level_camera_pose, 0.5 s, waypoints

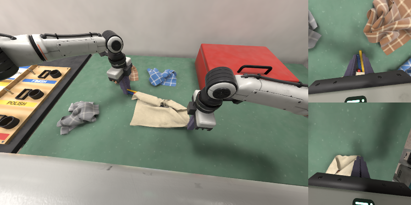R 159 444 190, 0 100 0, -12 0 -99, 2. L -150 448 405, 0 100 0, 36 0 93, 22. Base. Head 6 54. Camera 1268, 0 81 58, 100 0 0
R540611297500600500488500401002 L462612351500600500536500593022 B500500500 E500500

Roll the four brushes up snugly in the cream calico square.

R540611297500600500488500401000 L459612352500600500536500593016
